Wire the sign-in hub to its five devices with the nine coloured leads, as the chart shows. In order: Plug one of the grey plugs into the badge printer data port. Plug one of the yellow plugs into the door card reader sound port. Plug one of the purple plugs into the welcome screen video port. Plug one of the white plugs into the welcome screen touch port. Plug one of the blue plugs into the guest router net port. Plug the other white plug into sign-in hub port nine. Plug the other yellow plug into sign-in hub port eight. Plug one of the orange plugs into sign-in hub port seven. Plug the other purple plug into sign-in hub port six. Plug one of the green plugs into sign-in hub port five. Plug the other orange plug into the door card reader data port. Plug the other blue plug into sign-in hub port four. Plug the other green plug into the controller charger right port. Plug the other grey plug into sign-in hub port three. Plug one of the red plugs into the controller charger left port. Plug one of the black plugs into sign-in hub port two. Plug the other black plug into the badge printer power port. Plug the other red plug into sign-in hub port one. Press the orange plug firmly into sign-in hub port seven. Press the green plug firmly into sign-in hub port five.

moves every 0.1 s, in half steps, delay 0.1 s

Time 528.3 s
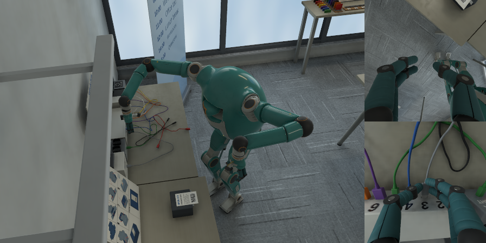C543 R397881632501599490522490403007t500487645i512508645m488514647e433800699 L551836502497600504438495578030t500524645i512477646m488477646e626771517

R496504499t500511495i500495498m500488495
R494500501502496501500i500495499m500494498
R494498501504492501500t500495504i500503503m500502503
R493498500504490501500t500497504i500501503m500501503
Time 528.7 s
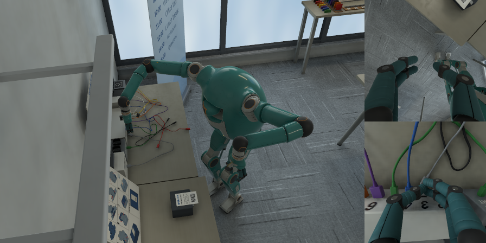C543 R396882632501600491524491403000t500496642i512504644m488504644e433801699 L551836502497600504438495578030t500524645i512477646m488477646e626771517

R493498500504490501500t500499503i500500502m500500502
R496498499t500499501i500501501m500499500
R497498501500498500500t500506497i500495498m500494497
Rt500512494i500491496m500490495
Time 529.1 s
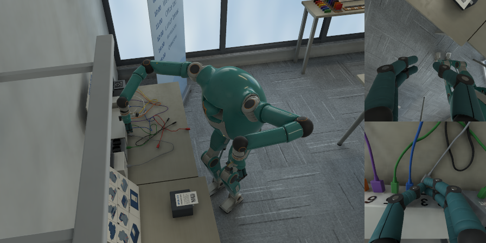C543 R395881631501600493529493405000t500493645i512505646m488505647e432801697 L551836502497600504438495578030t500524645i512477646m488477646e626771517

Rt500514493i500489495m500488495
Rt500507497i500495498m500494498
R504496498502508501500t500504498i500498499m500497499
R513490495503524502500t500495500i500505500m500505500
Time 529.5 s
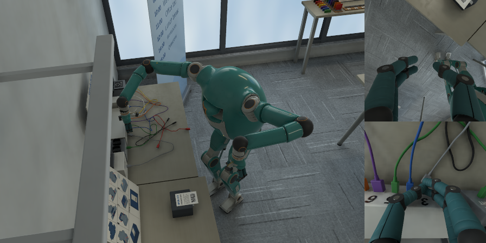C543 R395881632501600493529493404000t500496644i512503645m488502646e432801697 L551836502497600504438495578030t500524645i512477646m488477646e626771517

R521488490503540502500t500486501i500514501m500515501
R526490487505552503500t500484501i500516501m500517501
R525494485507554505500
R525496485505544503500
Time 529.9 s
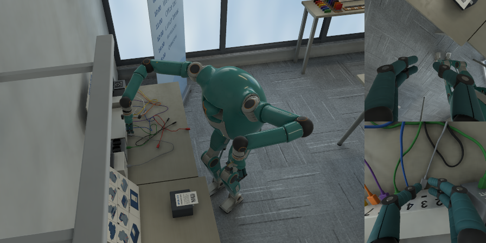C543 R400879629498600496497496400016t500482645i512516646m488516647e432800697 L551836502497600504438495578030t500524645i512477646m488477646e626771517

R518498488502528501500
R508500496502512501500
R503500499500504500500
R500500500
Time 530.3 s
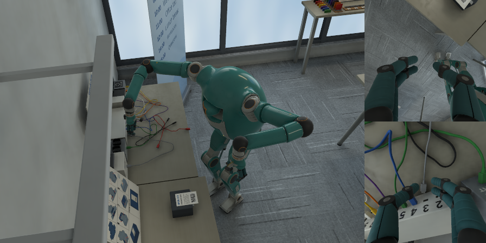C543 R403879628496600498479498402024t500479645i512520647m488520647e432800696 L551836502497600504438495578030t500524645i512477646m488477646e626771517

hold
hold
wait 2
R492524504506504499500t500501500i500499500m500498499
R485546507509506497500t500504499i500496499m500495499
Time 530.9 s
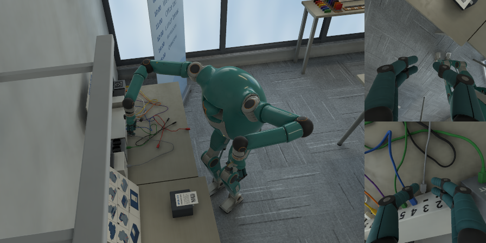C543 R403879627497600498479497402024t500479645i512520647m488520647e432800696 L551836502497600504438495578030t500524645i512477646m488477646e626771517

R489550505507504497500t500501500i500499500m500498500
R496540502t500503499i500497499m500497499
R499524502t500499501i500501501m500501501
R500506500
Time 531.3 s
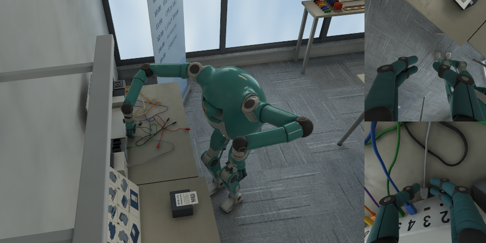C543 R401888629499600503476502403019t500481645i512518646m488517646e431805692 L551836502497600504438495578030t500524645i512477646m488477646e626771517

hold
Rt500503500i500497500m500496500
Rt500505500i500495500m500494500
Rt500505500i500495500
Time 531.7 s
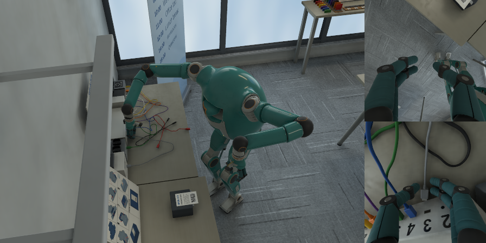C543 R401889629498600502476502403019t500481646i512517647m488517647e431805692 L551836502497600504438495578030t500524645i512477646m488477646e626771517

Rt500505500i500495500m500494500
Rt500505500i500495500m500494500
Rt500505500i500495500m500494500
Rt500500499i500495500m500499499
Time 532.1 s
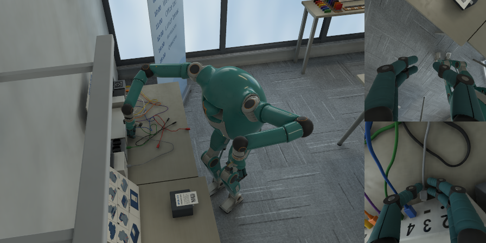C543 R401889628498600502476502403007t500487646i512511647m488511647e431806692 L551836502497600504438495578030t500524645i512477646m488477646e626771517

Rt500500499i500495500
Ri500495500
Ri500495500
Ri500494500
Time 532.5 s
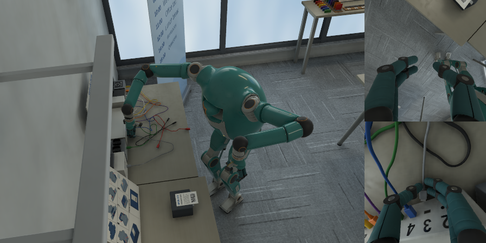C543 R401889629498600502476502403005t500487645i512506647m488511647e431806692 L551836502497600504438495578030t500524645i512477646m488477646e626771517

Rt500503499i500498499m500497499
Rt500506498i500497497m500495498
hold
Rt500504499i500498499m500496499
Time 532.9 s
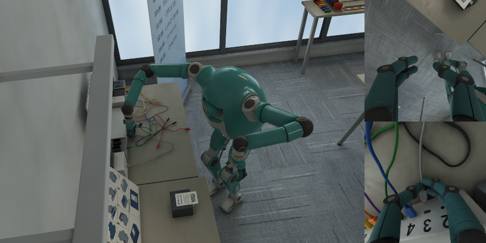C543 R401889629498600502476502403003t500487645i512503647m488510647e431806692 L551836502497600504438495578030t500524645i512477646m488477646e626771517

hold
hold
hold
hold
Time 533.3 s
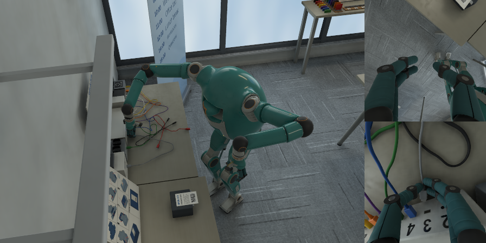C543 R401889629498600502476502403002t500487645i512504647m488510647e431806692 L551836502497600504438495578030t500524645i512477646m488477646e626771517

R509500497499498502500e500492500
R518500495497494501500
R520500492497490501500
R522502493497490501500
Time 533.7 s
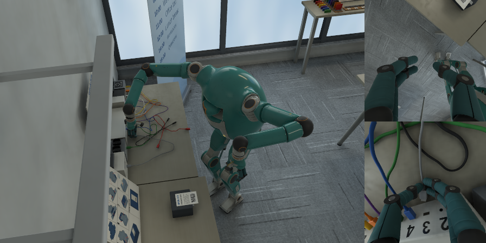C543 R403889628498600501479501402002t500487645i512504647m488510647e431804692 L551836502497600504438495578030t500524645i512477646m488477646e626771517

R522500493496490499500
R519500494497492501500
Rt500501499i500502499m500500499
R504500498500498500500t500495500i500510500m500506500
